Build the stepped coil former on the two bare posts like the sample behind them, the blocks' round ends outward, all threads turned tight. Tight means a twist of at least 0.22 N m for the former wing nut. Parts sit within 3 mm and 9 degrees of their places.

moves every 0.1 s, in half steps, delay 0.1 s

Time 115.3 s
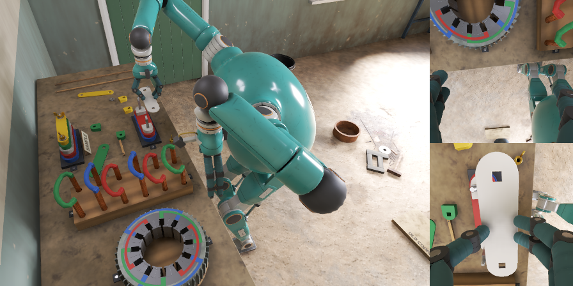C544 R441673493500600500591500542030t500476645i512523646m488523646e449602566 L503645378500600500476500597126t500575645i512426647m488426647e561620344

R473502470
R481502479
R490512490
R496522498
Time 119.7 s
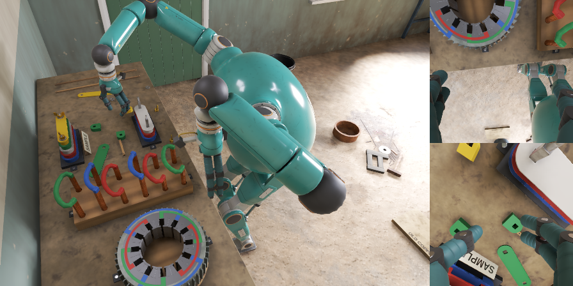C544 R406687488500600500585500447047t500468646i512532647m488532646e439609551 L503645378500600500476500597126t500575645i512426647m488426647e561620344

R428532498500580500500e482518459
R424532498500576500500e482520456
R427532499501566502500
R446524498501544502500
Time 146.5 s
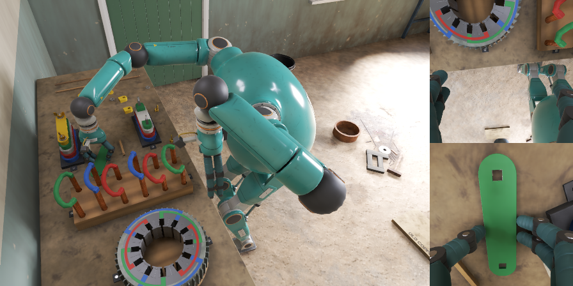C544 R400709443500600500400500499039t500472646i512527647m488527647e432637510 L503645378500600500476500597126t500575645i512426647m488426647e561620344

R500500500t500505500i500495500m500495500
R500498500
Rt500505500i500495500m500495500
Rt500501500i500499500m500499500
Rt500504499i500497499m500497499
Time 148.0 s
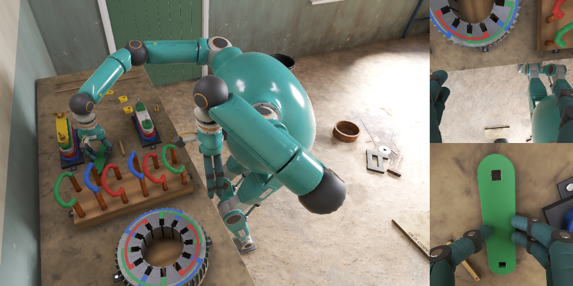C544 R401704444500600500400500499024t500479645i512520646m488520646e432633511 L503645378500600500476500597126t500575645i512426647m488426647e561620344

R527456540500492500500
R539452558500484500500e496454575
R551446572500478500500
R557444580500472500500
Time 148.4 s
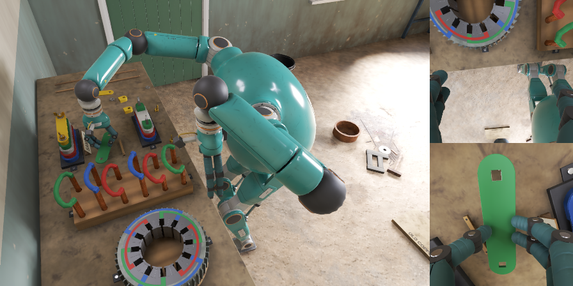C544 R407694453500600500400500490024t500479645i512520646m488520646e432624527 L503645378500600500476500597126t500575645i512426647m488426647e561620344

R556444583502470499500
R556444583502470499500
R557444580502472499500
R551450572502478499500
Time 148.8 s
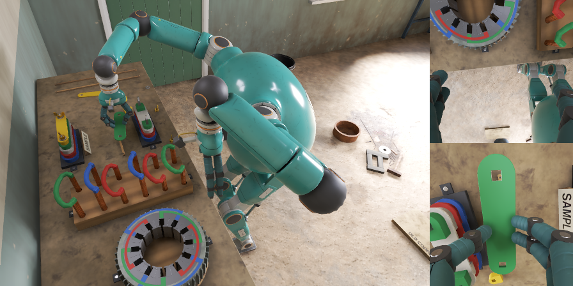C544 R420682471499600500405499469024t500479645i512520646m488520646e435617547 L503645378500600500476500597126t500575645i512426647m488426647e561620344

R540458560501482497500e526474562
R528470541501488497500
R518482526502494499500
R508492512
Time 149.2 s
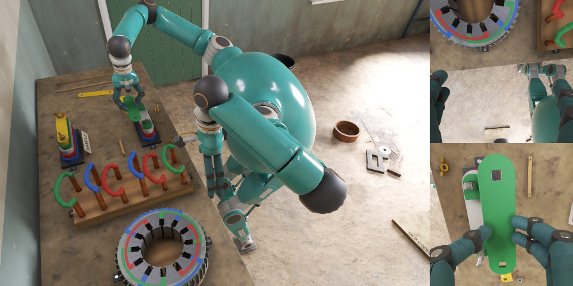C544 R428674482500600500409500459024t500479645i512520646m488520646e439613557 L503645378500600500476500597126t500575645i512426647m488426647e561620344

hold
hold
R513502508
R526504516
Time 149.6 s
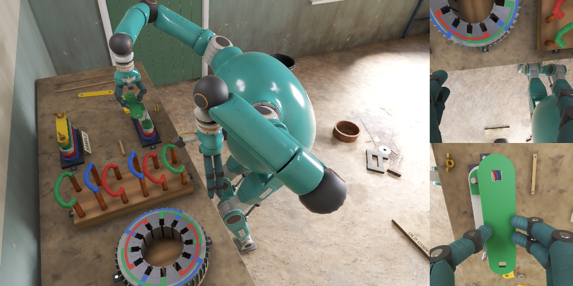C544 R428673483500600500409500458024t500479645i512520646m488520646e440613558 L503645378500600500476500597126t500575645i512426647m488426647e561620344

R531504520500502500500
R528506520
R517514510
R505524504
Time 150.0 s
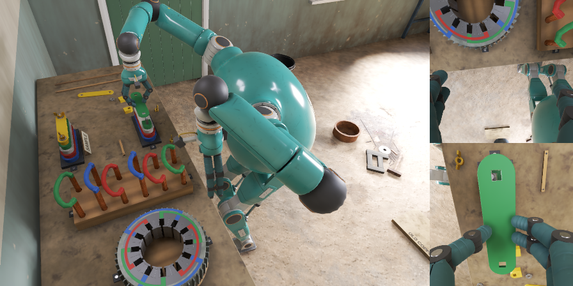C544 R434674487500600500409500459024t500479645i512520646m488520646e441613562 L503645378500600500476500597126t500575645i512426647m488426647e561620344

R500528500
R500526500
R500522500
R500516500
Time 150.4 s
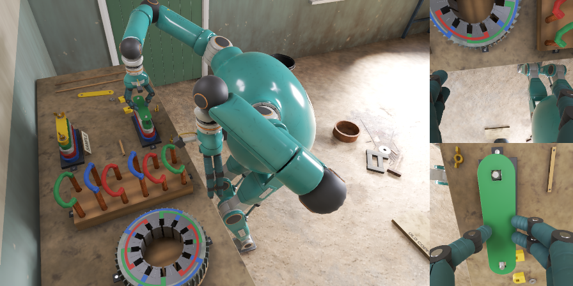C544 R435680487500600500409500459024t500479645i512520646m488520646e440616562 L503645378500600500476500597126t500575645i512426647m488426647e561620344

R500508500
hold
hold
R500510500
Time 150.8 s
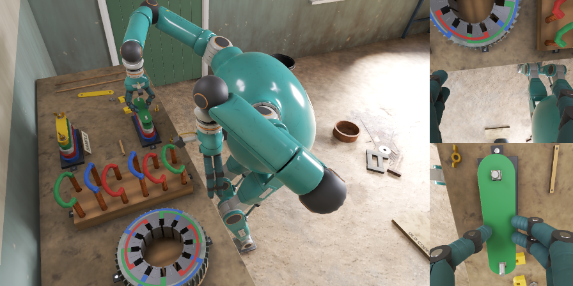C544 R435681487500600500409500459024t500479645i512520646m488520646e440616562 L503645378500600500476500597126t500575645i512426647m488426647e561620344

R500518500498500501500
R500522500
R500520500e500500500
Re499500496
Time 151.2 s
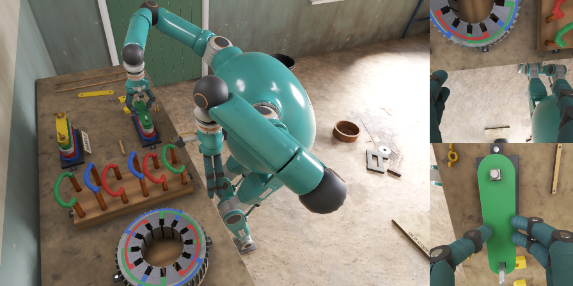C544 R435686487500600500409500459024t500479645i512520646m488520646e439618562 L503645378500600500476500597126t500575645i512426647m488426647e561620344

R502502499
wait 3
Rt500504499i500498499m500498499
R498498501t500497500i500504500m500504500
Rt500492500i500508500m500508500
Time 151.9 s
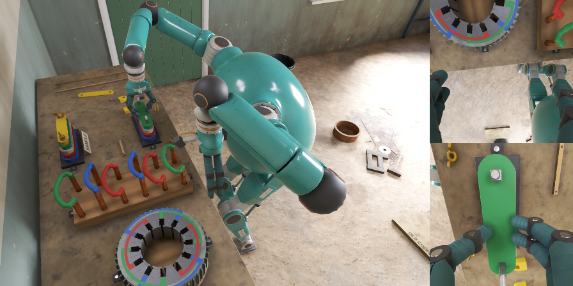C544 R435686487500600499409499459024t500479645i512521646m488521646e439618562 L503645378500600500476500597126t500575645i512426647m488426647e561620344

Rt500490501
R502498499t500493500
R502488499t500497500
R500474500
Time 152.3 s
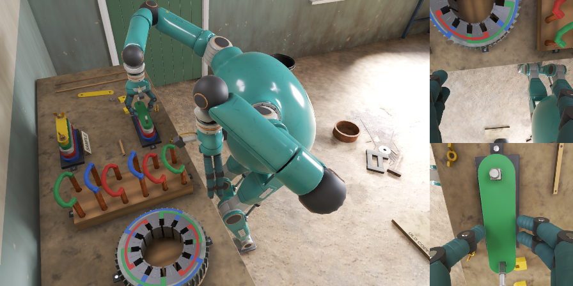C544 R435685487500600499409499459040t500470645i512528646m488528646e440617562 L503645378500600500476500597126t500575645i512426647m488426647e561620344

R498454504
R492438510501502502500
R480438531500514500500e522476526
R463450552500528500500e529482543
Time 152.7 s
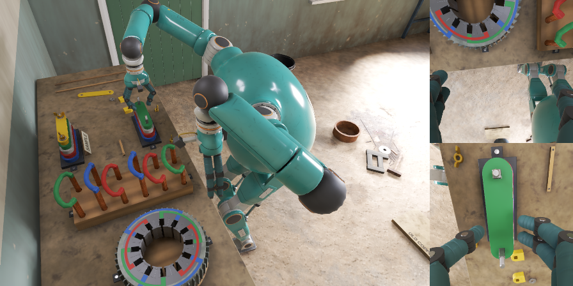C544 R434675489499600500408499461041t500470645i512528646m488528646e443613565 L503645378500600500476500597126t500575645i512426647m488426647e561620344

R449474571500544500500e532496554
R443498580502556499500e530508555
R438526583501568497500
R440550582500576500500
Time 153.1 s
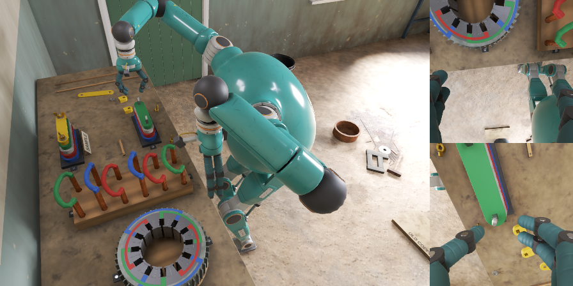C544 R423671504500600500400500495041t500470645i512528646m488528646e449615576 L503645378500600500476500597126t500575645i512426647m488426647e561620344

R443564580500580500500
R443566580500580500500
R442564578500576500500
R444562577500570500500e511518519
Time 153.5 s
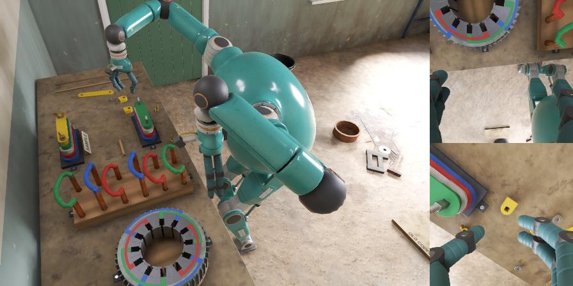C544 R410684522500600500414500551041t500470645i512528646m488528646e453621584 L503645378500600500476500597126t500575645i512426647m488426647e561620344

R448556569500558500500e510510515
R456548559501544502500e505514511
R469534543501526502500e502512506
R481520525500514500500
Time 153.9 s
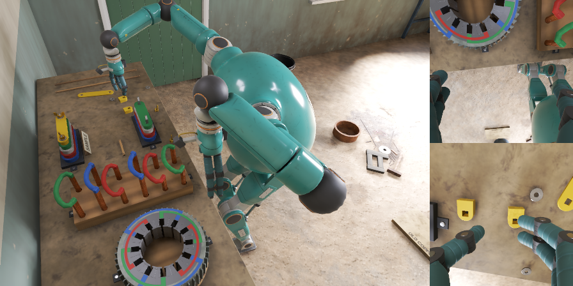C544 R400696536500600500441500581041t500470645i512528646m488528646e454623587 L503645378500600500476500597126t500575645i512426647m488426647e561620344

R492510510
hold
R500500500
hold
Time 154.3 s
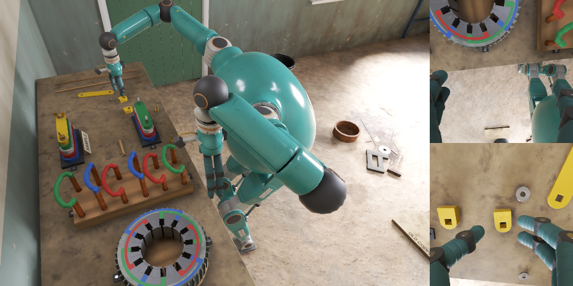C544 R398698539501600500444500583041t500470645i512528646m488528646e454624587 L503645378500600500476500597126t500575645i512426647m488426647e561620344

R500500500
R501512502
R501524504
R501534504500498500500
R501538502
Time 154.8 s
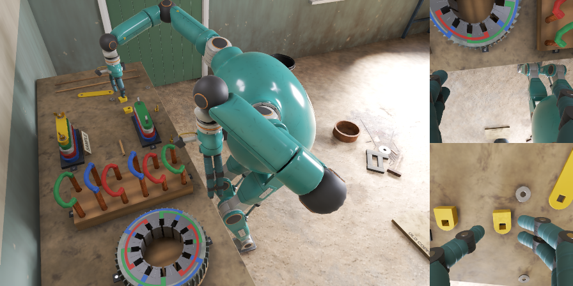C544 R399701539500600500444500583041t500470645i512528646m488528646e454625587 L503645378500600500476500597126t500575645i512426647m488426647e561620344

R501536502
R500528500
R500516500
hold
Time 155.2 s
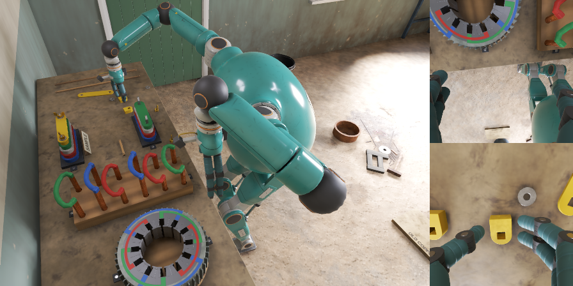C544 R399708539501600500443500582041t500470645i512528646m488528646e453627586 L503645378500600500476500597126t500575645i512426647m488426647e561620344

hold
hold
R500500500t500504500i500496500m500495500
R500502500
Rt500504500i500496500m500495500
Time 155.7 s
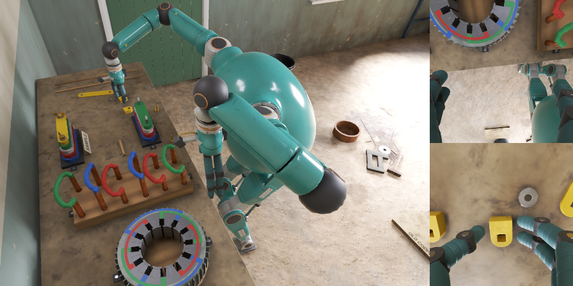C544 R399708539500600500443500582036t500473645i512526646m488525646e453627586 L503645378500600500476500597126t500575645i512426647m488426647e561620344

Rt500504500i500496500m500495500
Rt500504500i500496500m500495500
Rt500504500i500496500m500495500
Rt500504500i500496500m500495500
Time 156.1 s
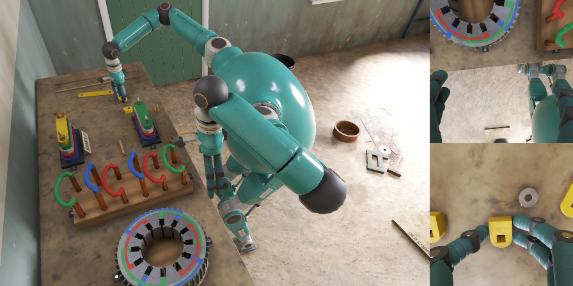C544 R399708539500600500443500582027t500477645i512521646m488520647e453627586 L503645378500600500476500597126t500575645i512426647m488426647e561620344

Rt500499500i500496500m500501500
Rt500500501i500501500m500499500
R500498500t500506498i500497499m500495498
R500486500t500513496i500493498m500490497
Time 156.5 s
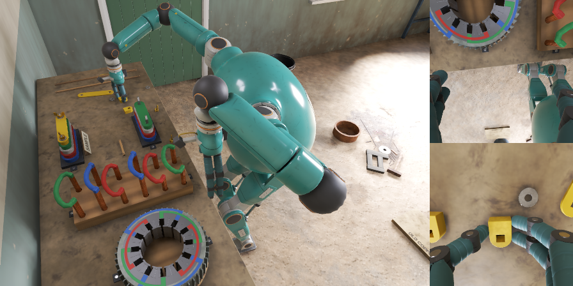C544 R399708539500600500443500582026t500477646i512520646m488520647e453627586 L503645378500600500476500597126t500575645i512426647m488426647e561620344

R501470497500498500500t500517493i500488496m500487495
R511452488500490500500t500515494
R525440473500478500500i500488496m500486496
R539438454500452500500
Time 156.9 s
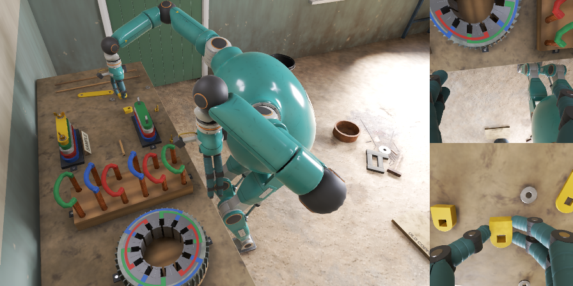C544 R401699537500600500437500578023t500479645i512519646m488519646e454625587 L503645378500600500476500597126t500575645i512426647m488426647e561620344

R550442439500428500500m500487496e503474493
R552446438500414500500
R549450440500412500500
R548454443500414500500
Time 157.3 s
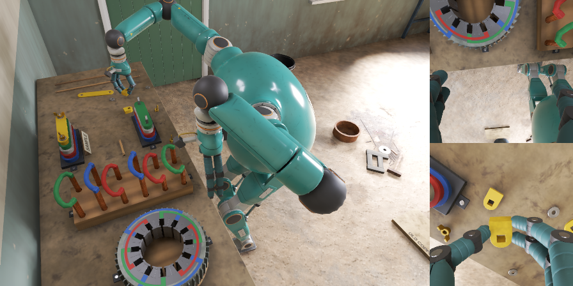C544 R412687524500600500404500529023t500479645i512519646m488519647e454620585 L503645378500600500476500597126t500575645i512426647m488426647e561620344

R548452443500414500500
R548452443502420499500
R547452444502430499500e485476471
R536464456500450500500
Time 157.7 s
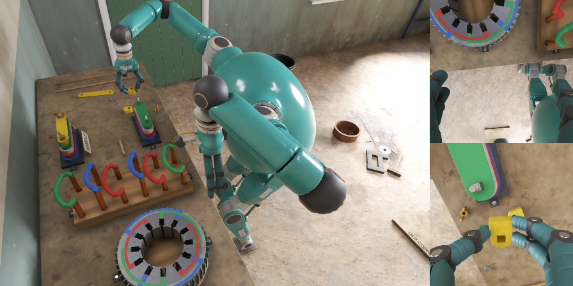C544 R422676511500600501404500471023t500479645i512519646m488519647e451617580 L503645378500600500476500597126t500575645i512426647m488426647e561620344

R522476473499472498500
R511490488499490498500
hold
R500500500
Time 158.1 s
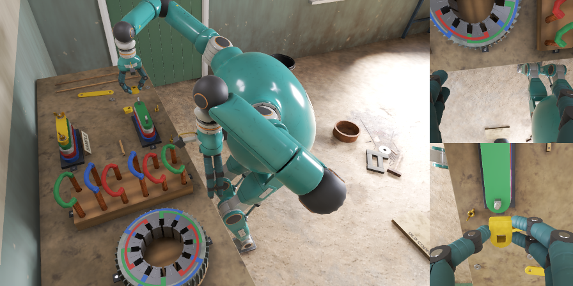C544 R425673507500600500409500459023t500479645i512519646m488519647e450615578 L503645378500600500476500597126t500575645i512426647m488426647e561620344

hold
R501500497
R507502486
R516502474
R522502468500498500500
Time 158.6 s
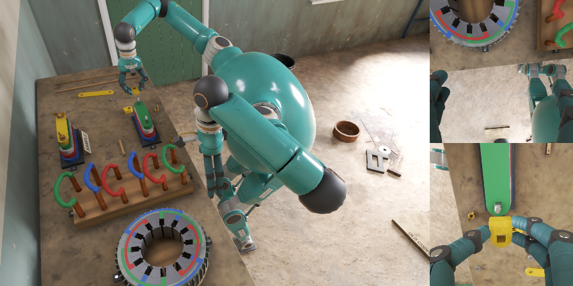C544 R427674504500600500409500459023t500479645i512519646m488519647e449615576 L503645378500600500476500597126t500575645i512426647m488426647e561620344

R520504469
R511514480
R503522493
R500528500
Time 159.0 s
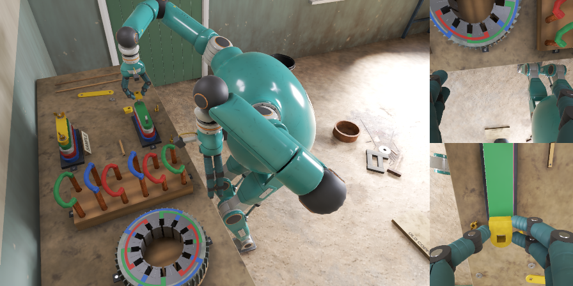C544 R429676500500600500409500458023t500479645i512519646m488519647e447615573 L503645378500600500476500597126t500575645i512426647m488426647e561620344

R500528500
R500522500
R500516500
R500508500
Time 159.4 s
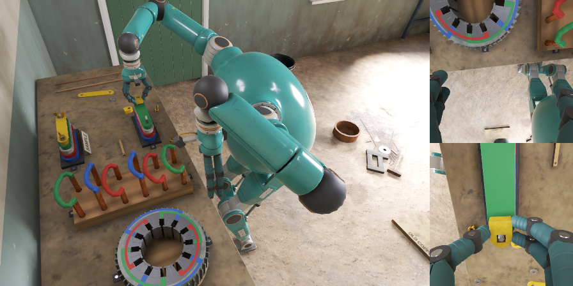C544 R429681500500600500409500458023t500479645i512519646m488519647e446617573 L503645378500600500476500597126t500575645i512426647m488426647e561620344

hold
hold
R500508500
R500514500
R500516500
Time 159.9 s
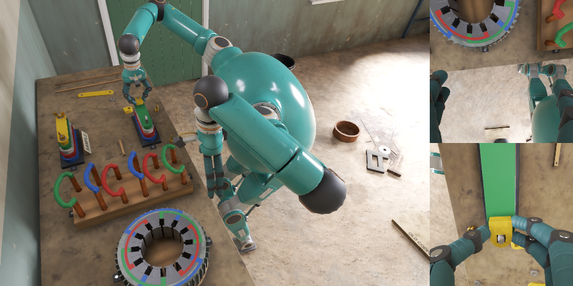C544 R430682500500600500409500458023t500479645i512519646m488519647e445618573 L503645378500600500476500597126t500575645i512426647m488426647e561620344

R500516500e500498500
hold
hold
R500502500
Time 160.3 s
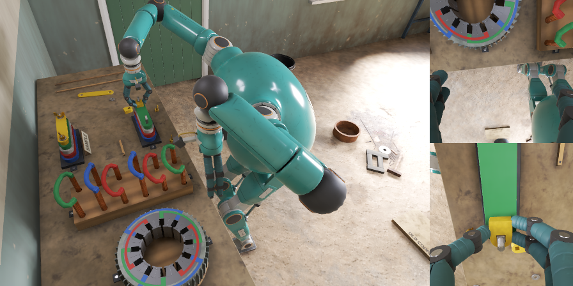C544 R430685500500600500409500458023t500479645i512519646m488519647e445618573 L503645378500600500476500597126t500575645i512426647m488426647e561620344

hold
Rt500511496i500491497m500490496
R500500500t500504499i500497499m500496499
Rt500499500i500501500m500501500
Rt500498500i500502500m500502500
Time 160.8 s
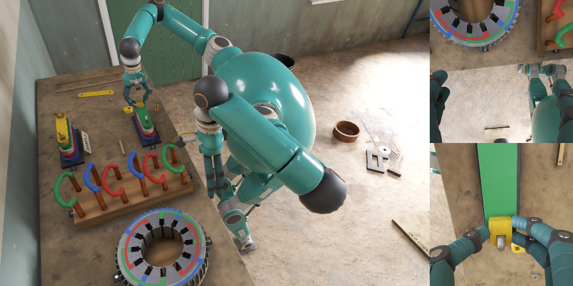C544 R430685500500600500409500458024t500478645i512520646m488519647e445618573 L503645378500600500476500597126t500575645i512426647m488426647e561620344

Rt500497500i500503500m500504500
Rt500496500i500504500m500504500
R500496500t500494500i500507500m500508500
R500486500t500496500
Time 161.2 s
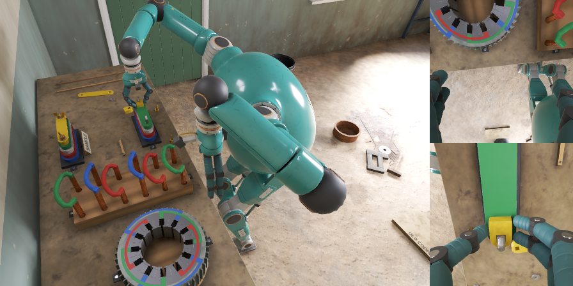C544 R430685500500600500409500458034t500473645i512524646m488524647e445618573 L503645378500600500476500597126t500575645i512426647m488426647e561620344

R498474501
R497456502500502500500t500499500
R495442506500506500500
R477454520500524500500
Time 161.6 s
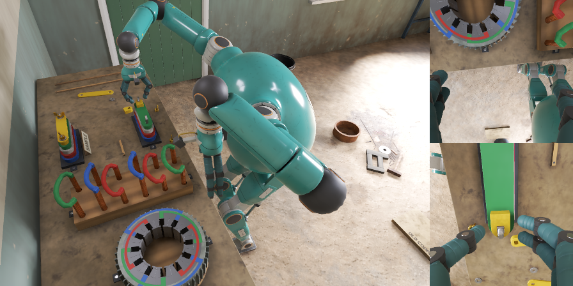C544 R429676501500600500408500460041t500471645i512528646m488529647e447615574 L503645378500600500476500597126t500575645i512426647m488426647e561620344

R460478534500546500500
R450500544500564500500
R448514545500576500500e513504520
R457530539500580500500e510504515
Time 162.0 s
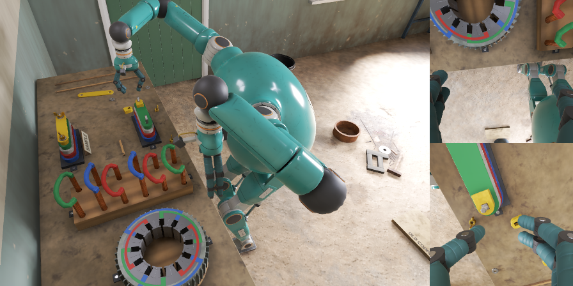C544 R419675509500600500400500503041t500471645i512528646m488529647e450616578 L503645378500600500476500597126t500575645i512426647m488426647e561620344

R467544530500580500500e505508511
R472556524500582500500
R475562520500582500500
R478564517500578500500
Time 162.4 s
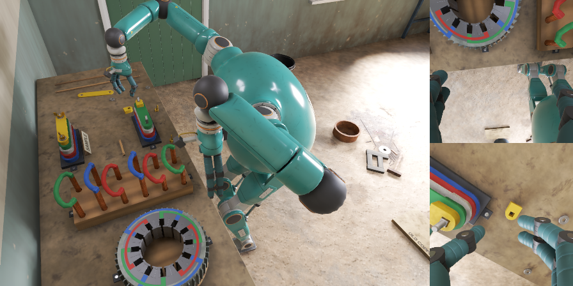C544 R413686515501600500420501560041t500471645i512528646m488529647e450619580 L503645378500600500476500597126t500575645i512426647m488426647e561620344

R479564519500570500500
R483552514500548500500
R490534510500526500500
R493516504501512502500
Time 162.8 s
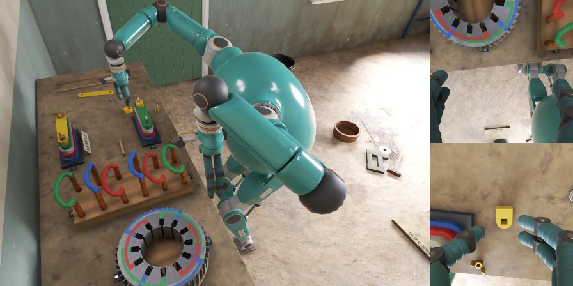C544 R409697518501600500448501585041t500471645i512528646m488529647e449622580 L503645378500600500476500597126t500575645i512426647m488426647e561620344

hold
hold
hold
R501512502
R501526502
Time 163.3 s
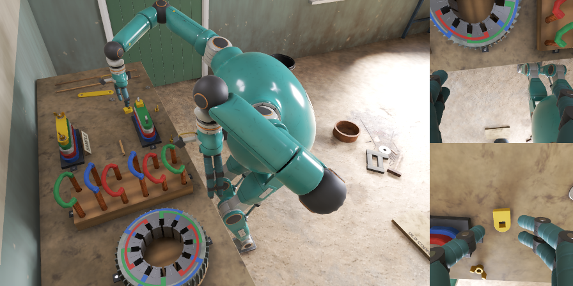C544 R409698518500600500449500586041t500471645i512528646m488529647e449623580 L503645378500600500476500597126t500575645i512426647m488426647e561620344

R501536502
R501538502500498500500e495506496
R500534500
R500526500
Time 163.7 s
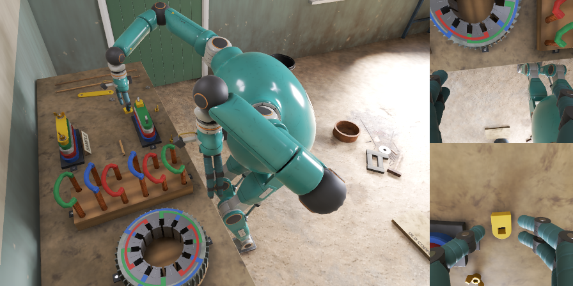C544 R409705519500600500448500586041t500471645i512528646m488529647e447625579 L503645378500600500476500597126t500575645i512426647m488426647e561620344

R500516500
R500506500
hold
hold
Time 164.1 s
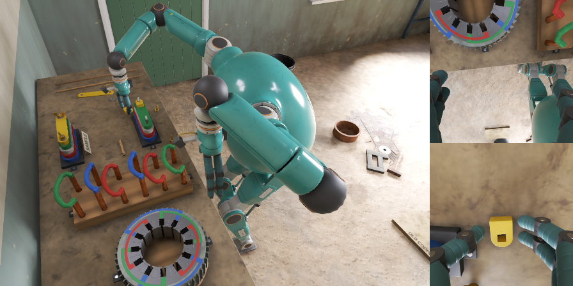C544 R409708519500600500448500586041t500471645i512528646m488529647e447626579 L503645378500600500476500597126t500575645i512426647m488426647e561620344

R500500500t500504500i500497500m500496500
R500502500i500496500m500495500
Rt500504500i500496500m500495500
Rt500504500i500496500m500495500
Rt500504500i500496500m500495500
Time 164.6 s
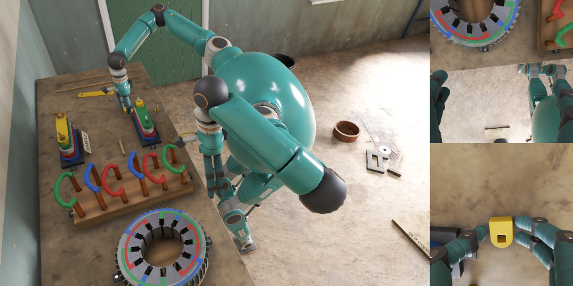C544 R409708519500600500448500586032t500475645i512524646m488524647e447626579 L503645378500600500476500597126t500575645i512426647m488426647e561620344

Rt500504500i500496500m500495500
Rt500504500i500496500m500495500
Rt500499500i500496500m500499500
Rt500501500i500500501m500499499
R500498500t500507498i500496499m500494498
